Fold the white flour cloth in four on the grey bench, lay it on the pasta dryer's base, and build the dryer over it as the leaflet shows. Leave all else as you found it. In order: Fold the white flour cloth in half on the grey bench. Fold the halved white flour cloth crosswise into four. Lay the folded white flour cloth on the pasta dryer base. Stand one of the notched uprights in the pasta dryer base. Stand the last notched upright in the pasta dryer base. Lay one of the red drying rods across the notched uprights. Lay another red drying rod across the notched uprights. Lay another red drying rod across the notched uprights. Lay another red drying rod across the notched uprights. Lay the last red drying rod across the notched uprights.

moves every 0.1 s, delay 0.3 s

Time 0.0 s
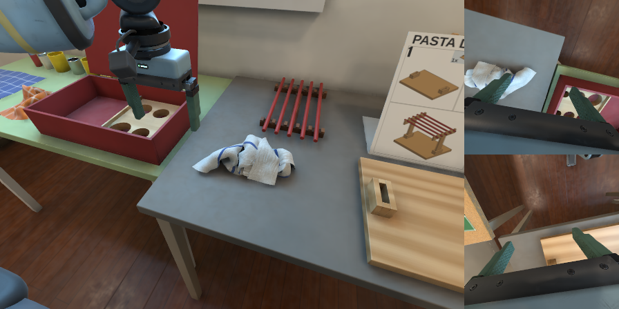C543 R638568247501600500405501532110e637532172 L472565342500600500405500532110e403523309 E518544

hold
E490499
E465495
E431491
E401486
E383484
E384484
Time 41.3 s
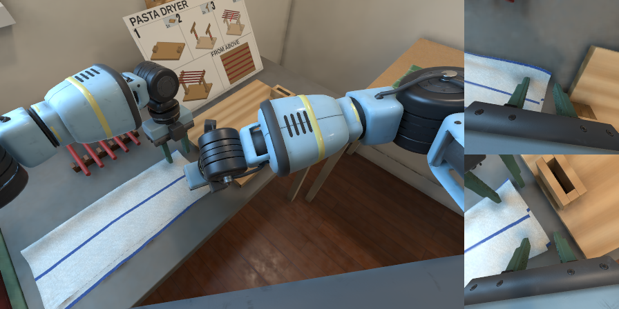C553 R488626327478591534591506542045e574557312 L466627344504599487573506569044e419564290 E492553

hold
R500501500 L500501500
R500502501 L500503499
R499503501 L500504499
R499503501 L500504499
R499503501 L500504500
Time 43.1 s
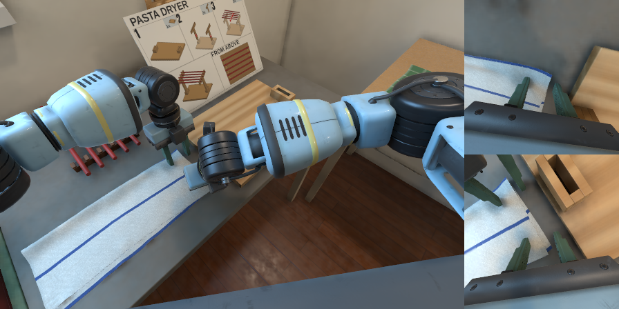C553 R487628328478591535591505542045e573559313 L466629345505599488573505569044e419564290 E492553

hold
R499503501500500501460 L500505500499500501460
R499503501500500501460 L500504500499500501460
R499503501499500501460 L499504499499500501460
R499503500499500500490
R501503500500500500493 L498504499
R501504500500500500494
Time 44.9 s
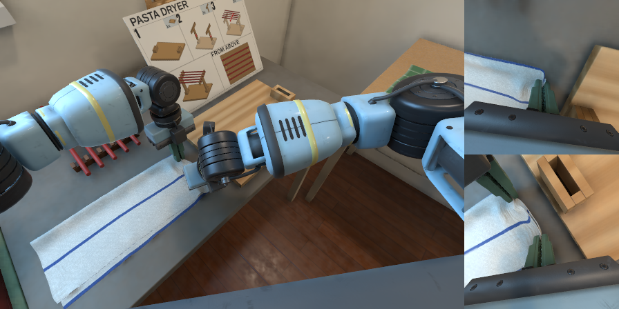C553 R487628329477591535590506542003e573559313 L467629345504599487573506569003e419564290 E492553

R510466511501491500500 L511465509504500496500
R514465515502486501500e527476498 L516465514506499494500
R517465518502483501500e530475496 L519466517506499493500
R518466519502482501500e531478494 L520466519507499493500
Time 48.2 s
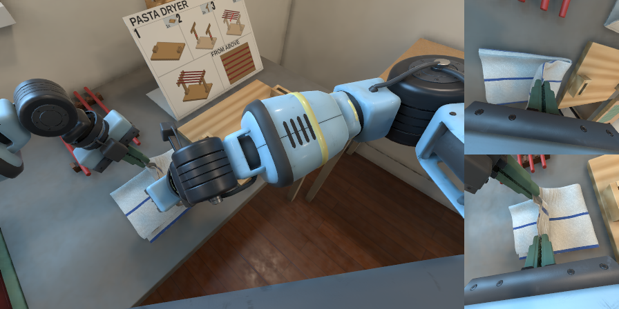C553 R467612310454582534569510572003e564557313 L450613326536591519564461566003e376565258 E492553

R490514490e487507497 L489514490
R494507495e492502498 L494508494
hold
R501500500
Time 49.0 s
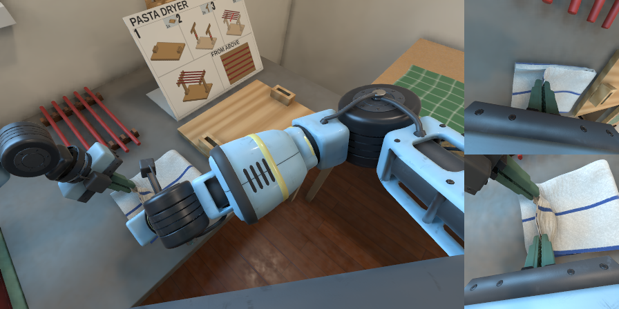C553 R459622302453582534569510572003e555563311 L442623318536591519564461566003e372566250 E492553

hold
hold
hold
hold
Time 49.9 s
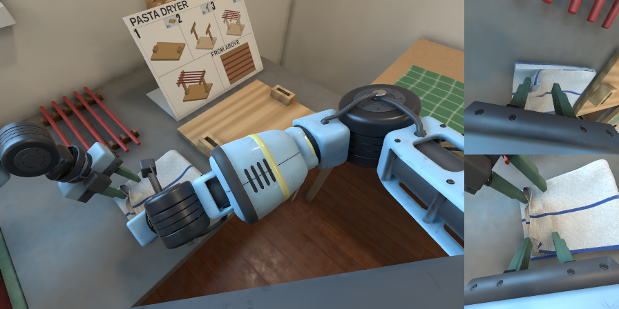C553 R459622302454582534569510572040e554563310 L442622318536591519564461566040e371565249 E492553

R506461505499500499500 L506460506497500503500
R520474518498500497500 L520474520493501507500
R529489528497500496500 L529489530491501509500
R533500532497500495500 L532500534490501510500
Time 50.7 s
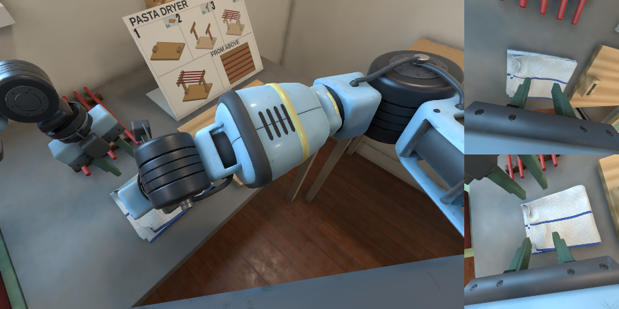C553 R467605309459586530570508571040e565551313 L449605326524597505569480569040e386558271 E492553

R527506525497501496500 L525505526493500508500
R519504518498500497500 L518504519495500506500
R510502509 L509502511498500504500
hold
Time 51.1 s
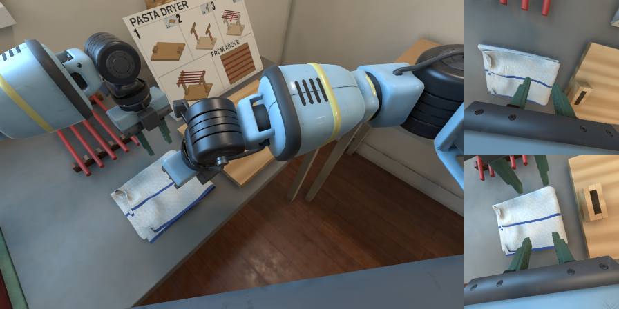C553 R482608322466590527571506570040e578550313 L463608340509599490572501569040e410556288 E492553

R500500500
hold
hold
hold
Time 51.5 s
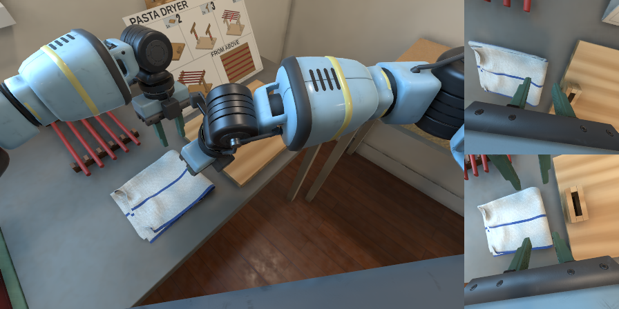C553 R486609326467591525571506571040e580550313 L466609344504599487572507569040e417555291 E492553

R503511499500500500512 L499511501500500499512
R506522498499501500500 L498522501
R507528498 L497528500499499500500
R506528498e503513498 L497528500
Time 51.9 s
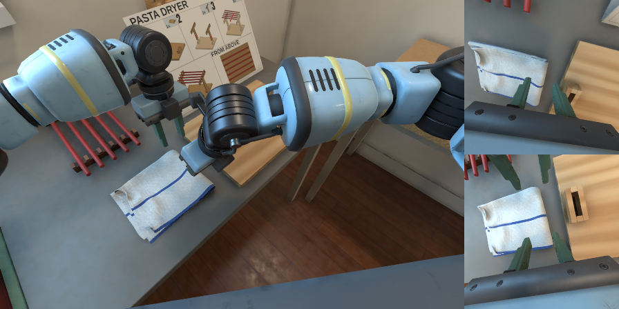C553 R486610326467591525571506571045e580551313 L466610345504599487572506569048e417556291 E492553

R503524499 L498524500
R500519501 L499520499
R497516503 L500516498
R496514503 L501515498
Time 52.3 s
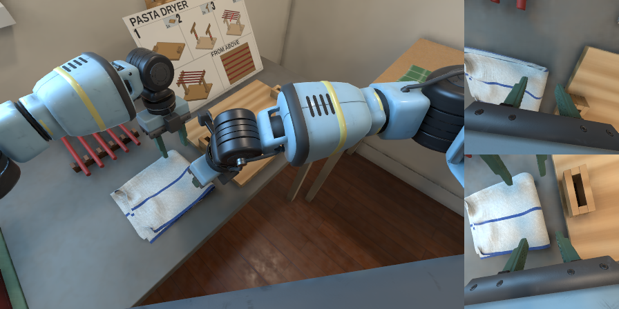C553 R488622325468591525571506570052e581557312 L465622345505599486571506570052e417562290 E492553

R497508502 L501509499
R499503500
hold
hold
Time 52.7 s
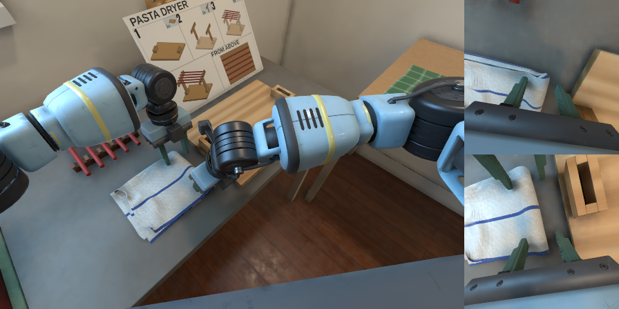C553 R487627326468591525571506570052e580560311 L465628344505599487571506570052e418565289 E492553

L500501500
R500501501 L500502500
R499502501 L500503500
R499503501 L500504500
R499503501 L500504500
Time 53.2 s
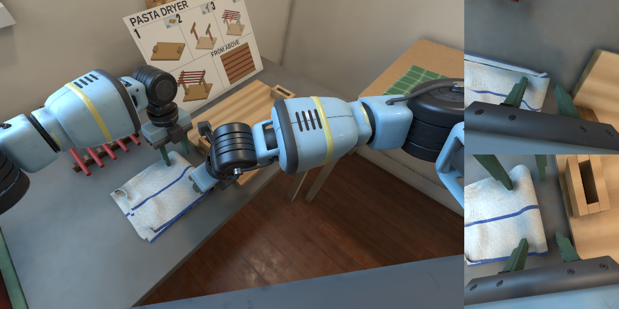C553 R487628326468591525571506570052e580560311 L465628344505599487571506570052e418565289 E492553

R499503501 L500504499
R499503501
hold
hold
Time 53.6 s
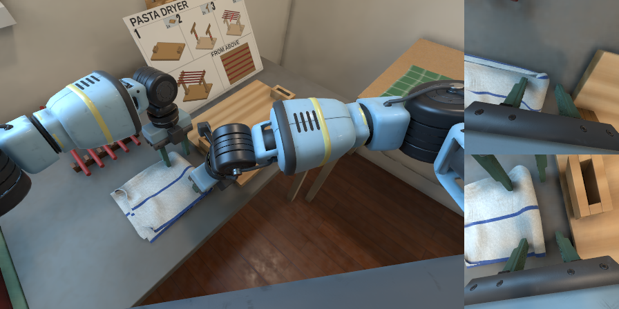C553 R487628327467591525571506570052e579561312 L465629344504599487571506570052e418566290 E492553

R498503500500500500460 L499503498500500499460
R495503497500500500460 L496503496500500499460
R493503494500501500460 L493503493500500500460
R492503492500501499471 L492503492500500500490
R493504493500500499500 L493504493500500500490
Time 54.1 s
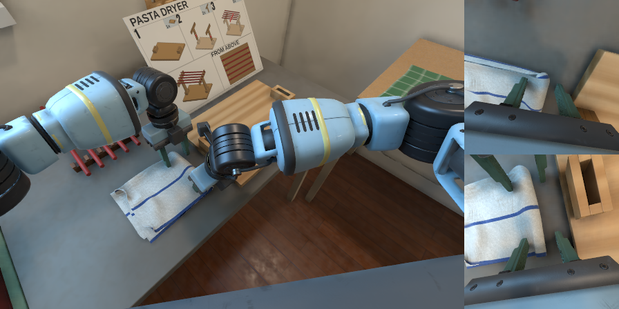C553 R486628326467591525571507570036e578561312 L465629344505599487571506570042e416566289 E492553

R494504494 L494504495500500500492
R497504496 L496503497500500500493
hold
L498504499
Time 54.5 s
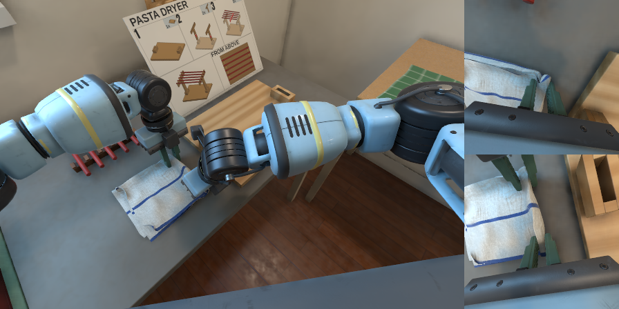C553 R483628324468591525572506570014e575562312 L462629341504599487571506570008e412566287 E492553

hold
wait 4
R498488497 L497488498
R497471495 L495471497
R493457494 L492456495
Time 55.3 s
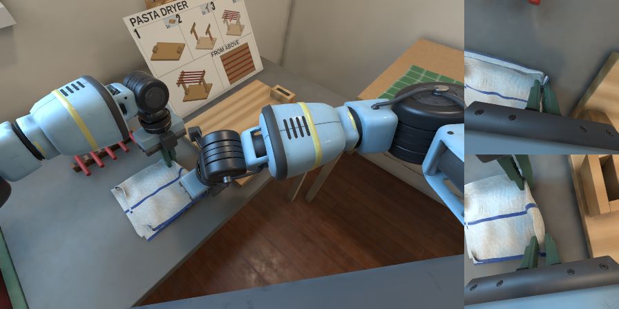C553 R482628323467591525572506570014e575562312 L462629340505599488571506570006e412566287 E492553

R491454490e492474504 L490452491
R491452488e492470504 L490451489
R494453488500499499500 L492452487499499500500
R504455487500494499500 L501454483499494500500e488478496
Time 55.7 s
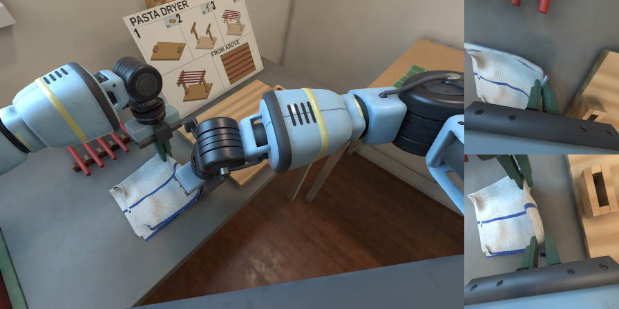C553 R480615321468591525572506569013e573554313 L459615338504599487571506570005e406560286 E492553

R516457487500488500500 L511456480500489500500
R529465489501484500500 L523464477501484500500
R538473490501481500500 L532472475501481500500
R543479490501479500500 L537478473500479500500
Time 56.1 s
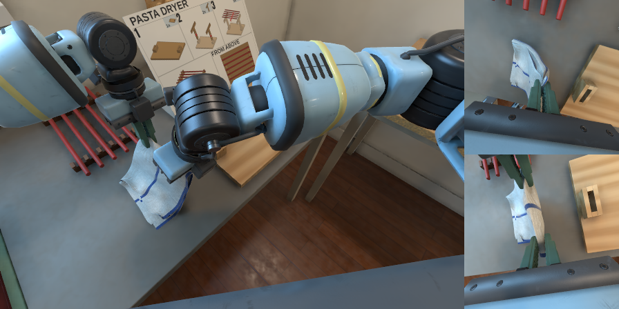C553 R480595315467591524567505574013e576542313 L458595331505599488567506574005e401551284 E492553

R545483490501478500500 L539482472500478499500
R545488489500478499500 L539487472501478499500e513491507
R544492489500478499500 L541491472501478500500
R543495490501478500500e544503476 L542495471501478500500
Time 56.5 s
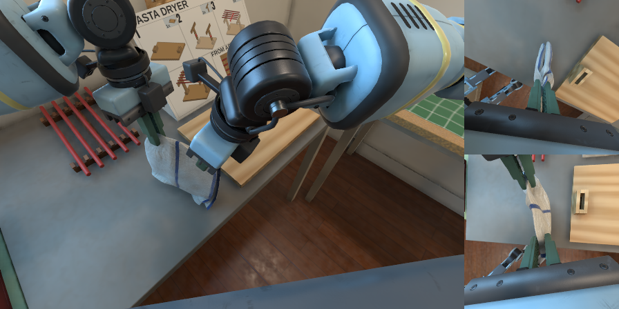C553 R496583310461591515543504590013e597539308 L472584320508599491543504590005e404547286 E492553

R543498490501478500500e541503474 L542498471500478500500
R541499490501478500500 L541498472500478500500
R540500490501478500500 L541499473501478499500
R539501490501478499500 L542500473501479499500
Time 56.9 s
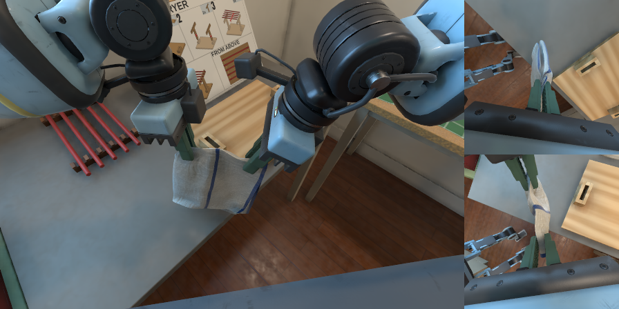C553 R516580306459591503512503599013e616540298 L489580308511599496512502599005e413544290 E492553

R537500491501480499500 L540500474501480500500
R530500492501484500500 L533500479501483500500
R522500494500488500500 L523500485500488499500
R511500497500493499500 L512500492500493499500
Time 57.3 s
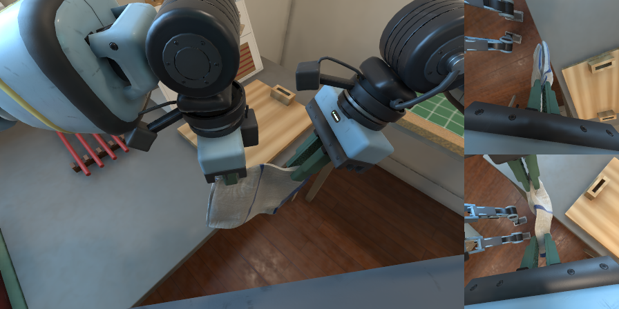C553 R533580301460591491480501598013e629543287 L507580296512599501481501598005e428542295 E492553

hold
hold
hold
hold
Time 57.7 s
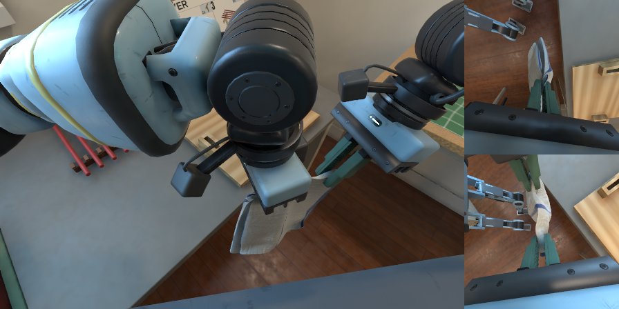C553 R541580299462592486466501594012e633543283 L516580291512599504465500594005e434540295 E492553

B500499501
B502496504
B504491508
B506487511
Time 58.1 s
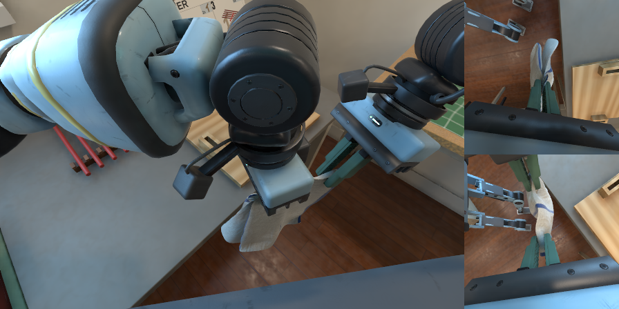C553 R541580299463592486466501594012e633543283 L516580291512599504466500594005e434541295 E492553

B508483515
B509479519
B511475522
B513472525
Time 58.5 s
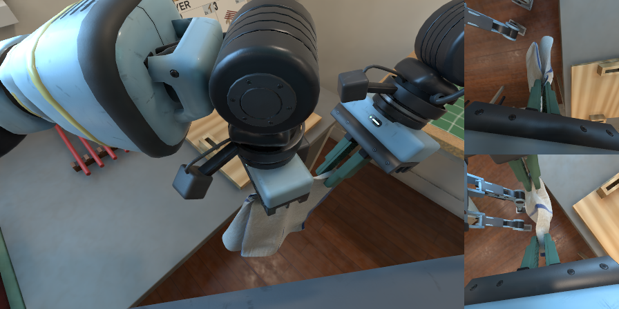C553 R540580299463592486466501594012e633543284 L516580291512599504466500594005e434541296 E492553

B515469528
B516467530
B516465531
B517464533
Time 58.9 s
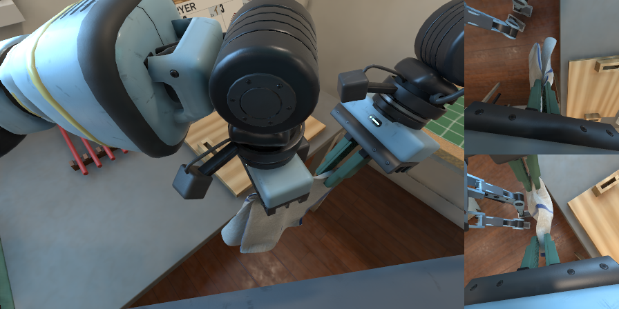C553 R540580299463592486466501594012e634543286 L516580291512599504466500594005e435541296 E492553

B518463534
B518463534
B517463533
B517464533
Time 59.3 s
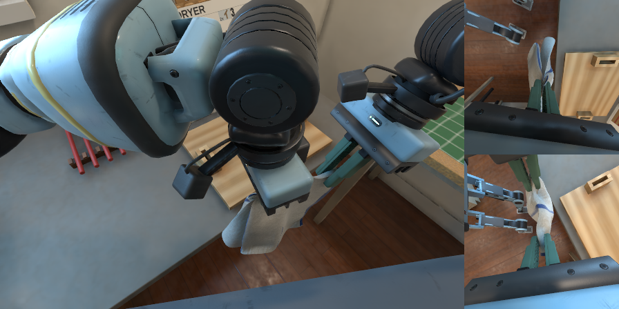C553 R540580299463592486466501594012e634543286 L516580291512599504466500594005e435541296 E492553

B517465532
B516466531
B515468529
B513471526
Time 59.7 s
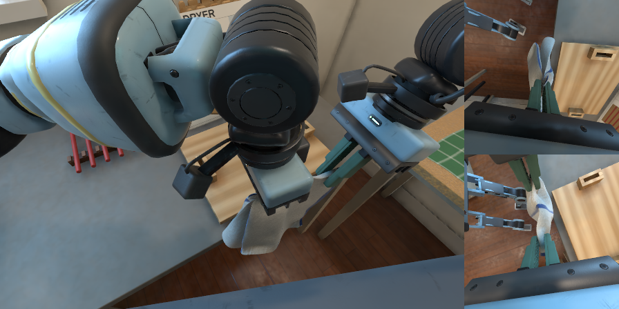C553 R540580299463592486466501594012e633543286 L516580291512599504466500594005e435541296 E492553

B512474523
B510477520
B508481517
B507486513
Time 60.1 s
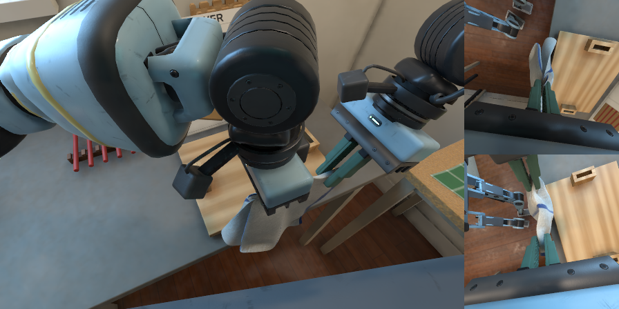C553 R540580299462592486466501594012e633543285 L516580291512599504466500594005e434541295 E492553

B505490509
B502495505
hold
hold
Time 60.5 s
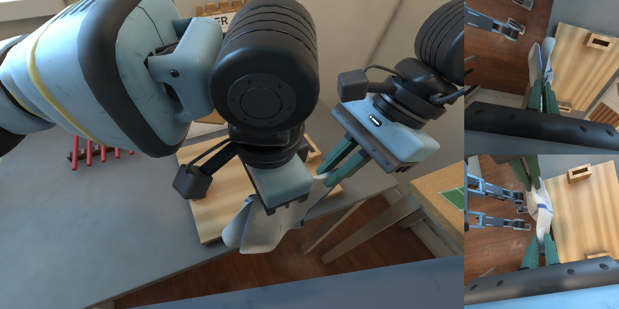C553 R540580299462592486466501594012e633543283 L516580291512599504466500594005e434541295 E492553

hold
hold
hold
hold
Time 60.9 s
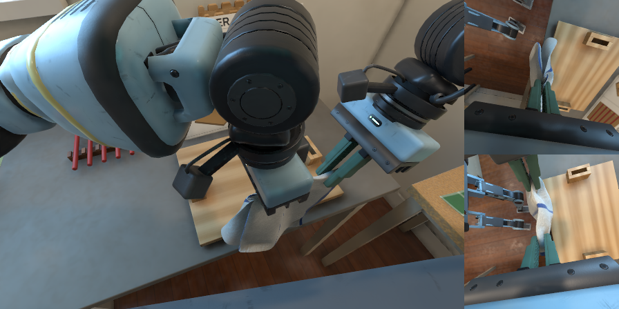C553 R541580299463592486466501594012e633543283 L516580291512599504466500594005e434541296 E492553

hold
hold
hold
hold
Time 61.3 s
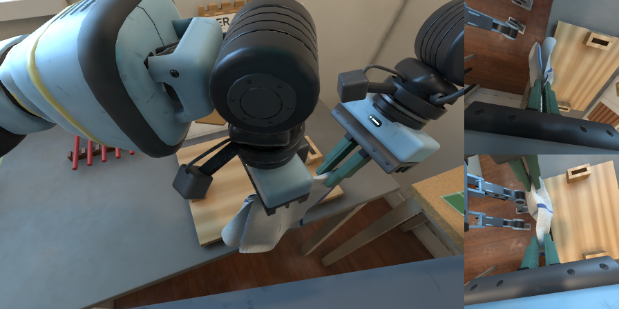C553 R540580299462592486466501594012e633543283 L516580291512599504466500594005e434541295 E492553

hold
hold
hold
hold
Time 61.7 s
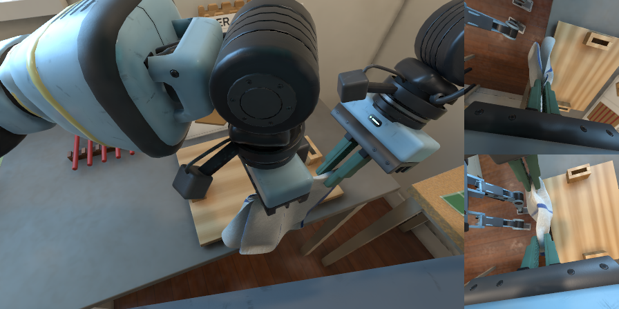C553 R540580299462592486466501594012e633543283 L516580291512599504466500594005e434541295 E492553

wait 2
R497507513 L497507513
R494514527 L495514527
R491519537500500501500 L492520536
R490521541 L491521539501501500500
R489523541 L489523540
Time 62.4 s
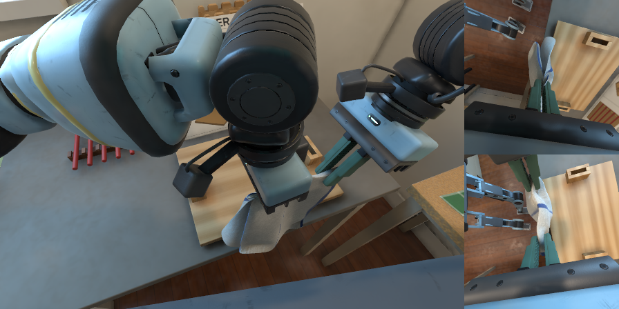C553 R540582303463592486466501594012e630545286 L515582295512599504466500594005e432543296 E492553

R487524539e479508519 L487523540
R486525539e477507519 L486525539
R487525538 L487525537
R489524532 L489524532
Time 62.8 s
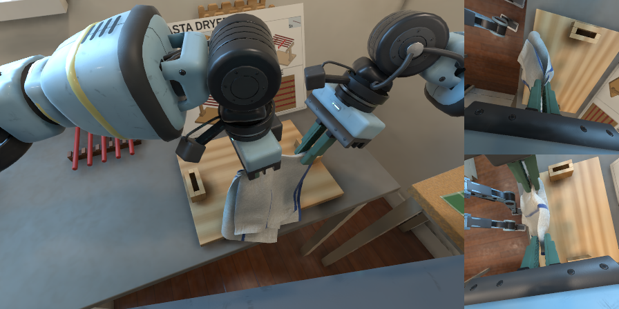C553 R535591320462591485466501594012e623550293 L511591311512599504467500594005e429548295 E492553

R490522527 L491522526
R491521523 L492521523
R491522522 L492522522e503506500
R491523522 L492523523
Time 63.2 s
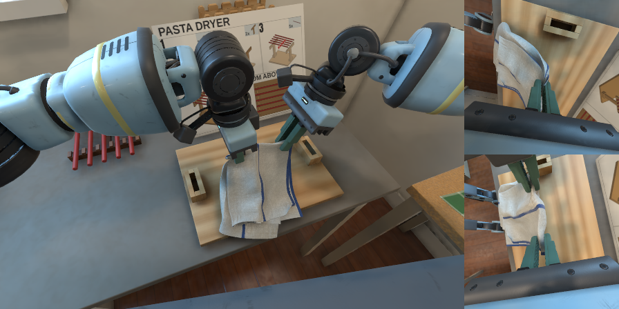C553 R530601335462591485466501594012e613554299 L505602326512599504466500594005e428554294 E492553

R492523522 L492522522
R493521520 L493521519
R494517516 L494516516
R497509509 L497510509
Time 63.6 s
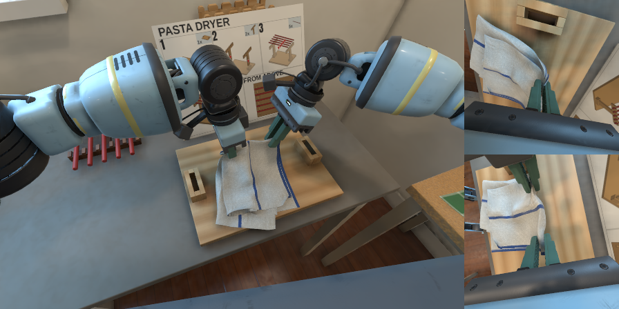C553 R527611345462591486466500594012e605559304 L502611336512599504466500594005e430558294 E492553

R499503503 L499503503
hold
hold
R500500500500500500528 L500500500500500500535
